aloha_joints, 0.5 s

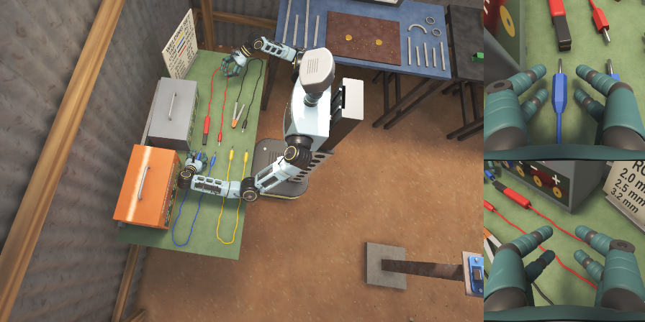R joints -10 43 20 133 72 -73 71, 458 -253 948, 61 52 -60, 65 -76 0, 26, tips 19 -21 131, 19 21 131, -19 21 131, -19 -21 131. L joints 39 31 -21 64 89 -97 2, 527 201 829, -10 -77 -63, -99 13 0, 35, tips 19 21 131, 19 -30 131, -19 -30 131, -19 22 131. Torso joints 638. Base. Camera 306 642 2204, 0 -31 -95, -99 -14 5
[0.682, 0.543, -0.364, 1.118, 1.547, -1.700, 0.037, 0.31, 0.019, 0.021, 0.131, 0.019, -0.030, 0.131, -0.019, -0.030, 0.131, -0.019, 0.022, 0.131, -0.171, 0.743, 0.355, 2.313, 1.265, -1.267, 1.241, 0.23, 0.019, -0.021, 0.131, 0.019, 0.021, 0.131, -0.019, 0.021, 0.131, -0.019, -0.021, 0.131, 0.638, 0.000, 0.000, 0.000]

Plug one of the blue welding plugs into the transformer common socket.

[0.682, 0.543, -0.364, 1.118, 1.547, -1.700, 0.037, 0.22, 0.019, 0.019, 0.130, 0.019, -0.020, 0.130, -0.019, -0.023, 0.130, -0.019, 0.019, 0.130, -0.171, 0.743, 0.355, 2.313, 1.265, -1.267, 1.241, 0.23, 0.019, -0.022, 0.131, 0.019, 0.021, 0.131, -0.019, 0.021, 0.131, -0.019, -0.021, 0.131, 0.638, 0.000, 0.000, 0.000]
